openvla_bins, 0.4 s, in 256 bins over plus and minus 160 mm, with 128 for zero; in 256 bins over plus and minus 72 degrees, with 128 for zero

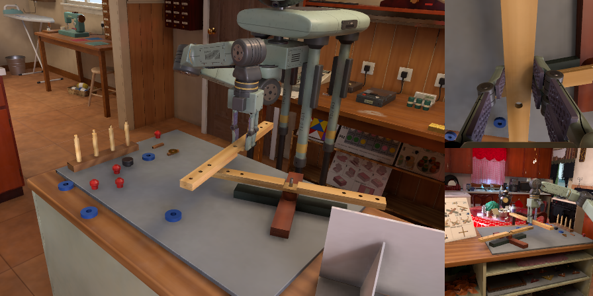R 58 -22 1038, -4 91 41, 87 23 -43, 34. Base. Camera 556, 4 -91 -41

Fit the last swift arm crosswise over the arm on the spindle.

198 146 102 128 117 123 0 128 128 128
